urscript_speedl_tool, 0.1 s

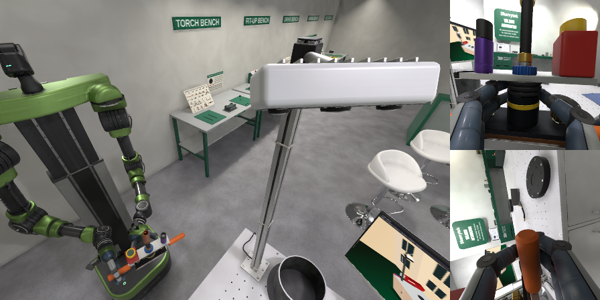R -423 890 304, 61 39 -69, -26 92 29, 0, tips 0 2 139, 12 2 143, -12 1 143. L -323 843 396, 66 0 -75, -75 0 -66, 39, tips 0 27 144, 12 -32 147, -12 -28 147. Base. Camera 1866, 1 59 81, 100 -1 0

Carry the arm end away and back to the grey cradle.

speedl(in_tool([0.000, 0.000, 0.000, 0.00, 0.00, 0.00]), a=5) # right
rq_move(255) # right
set_thumb([0.000, 0.000, 0.000]) # right
set_index([0.000, 0.000, 0.000]) # right
set_middle([0.000, 0.000, 0.000]) # right
speedl(in_tool([0.000, 0.000, 0.000, 0.00, 0.00, 0.00]), a=5) # left
rq_move(206) # left
set_thumb([0.000, 0.000, 0.000]) # left
set_index([0.000, 0.000, 0.000]) # left
set_middle([0.000, 0.000, 0.000]) # left
set_base([0.020, 0.004, 0.00])
